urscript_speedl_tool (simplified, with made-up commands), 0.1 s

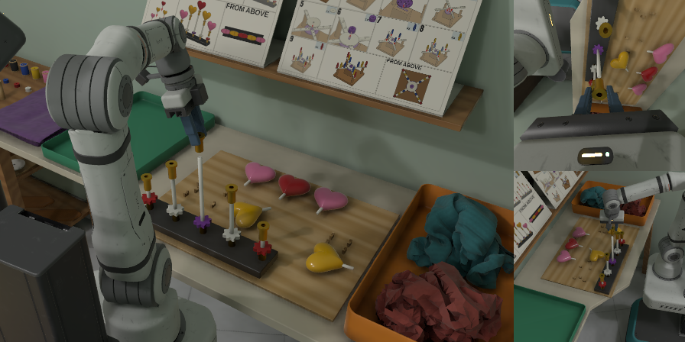R -113 600 995, 26 96 -8, 29 0 96, 27. Base. Camera 1685, 1 57 82, 100 -2 0

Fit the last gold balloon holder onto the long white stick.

speedl(in_tool([0.005, -0.001, 0.014, 0.00, 0.00, 0.00]), a=5)
rq_move(252)
set_base([0.000, 0.000, 0.00])
